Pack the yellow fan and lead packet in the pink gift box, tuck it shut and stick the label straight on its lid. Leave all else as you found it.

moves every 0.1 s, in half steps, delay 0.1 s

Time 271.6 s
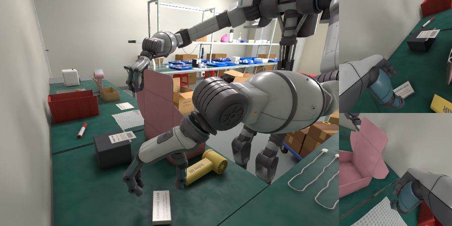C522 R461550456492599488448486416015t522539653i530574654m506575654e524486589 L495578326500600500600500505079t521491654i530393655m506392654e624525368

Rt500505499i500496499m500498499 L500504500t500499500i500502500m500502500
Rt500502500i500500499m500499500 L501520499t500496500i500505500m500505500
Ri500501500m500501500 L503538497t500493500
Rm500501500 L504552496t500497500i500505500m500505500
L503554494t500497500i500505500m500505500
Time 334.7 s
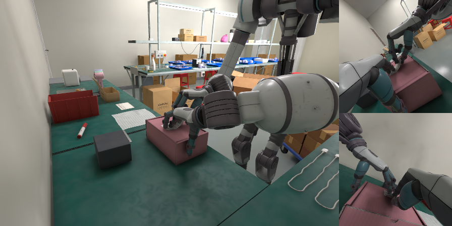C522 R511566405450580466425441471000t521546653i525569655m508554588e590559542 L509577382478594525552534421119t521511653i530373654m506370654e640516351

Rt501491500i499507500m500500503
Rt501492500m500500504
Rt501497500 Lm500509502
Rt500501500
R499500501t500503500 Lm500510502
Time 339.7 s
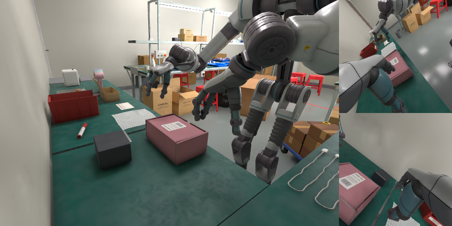C522 R484552444478595478432469434045t521513653i521603655m508554593e554530580 L537549359499600494557496418117t521511653i530373654m506373655e658487330

L520482458506502503500
hold
hold
hold
hold
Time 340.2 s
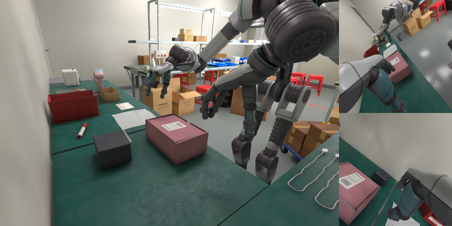C522 R484552444478595478432469434045t521513653i521603655m508554593e554530580 L540546352497600498556500417117t521511653i530373654m506373655e664485329

hold
hold
R503504500 L501502501
L501502501
hold
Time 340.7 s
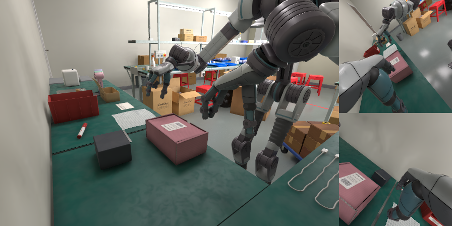C522 R484552444478595478432469434045t521513653i521603655m508554593e554530580 L541546352497600498556500417117t521511653i530373654m506373655e664485329

hold
hold
hold
hold
hold
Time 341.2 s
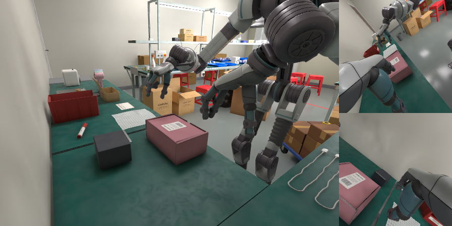C522 R484552444478595478432469434045t521513653i521603655m508554593e554531580 L541546352497600498556500417117t521511653i530373654m506373655e664485329

hold
hold
hold
hold
hold
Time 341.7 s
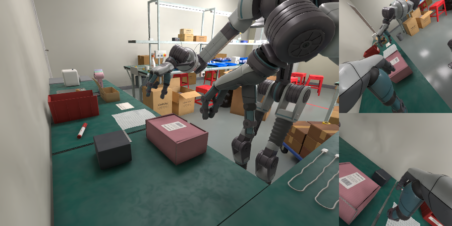C522 R484552444478595478432469434045t521513653i521603655m508554593e554531580 L541546352497600498556500417117t521511653i530373654m506373655e664485329

done
